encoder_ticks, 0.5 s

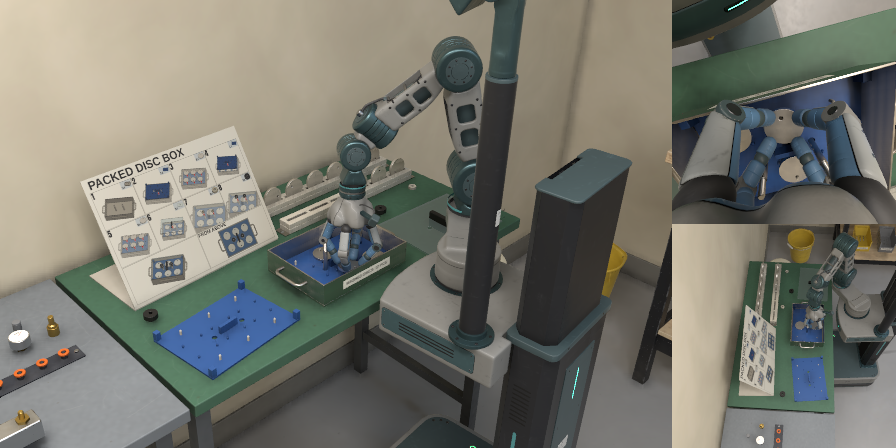R joints 57 -101 6 134 -10 39 24, 320 86 43, -7 11 -99, 90 44 -2, 37, tips 0 -29 155, 28 0 156, 0 28 155, -28 0 156. Torso joints 577. Base. Camera -650 1221 1022, 57 -64 -51, -74 -67 0
2700,903,2111,3574,1936,2487,2316,37,0,-29,155,28,0,156,0,28,155,-28,0,156,577,0,0,2048

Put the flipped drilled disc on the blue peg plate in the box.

2699,904,2119,3579,1938,2474,2313,22,0,-27,155,21,0,153,0,22,153,-22,0,153,577,0,0,2048
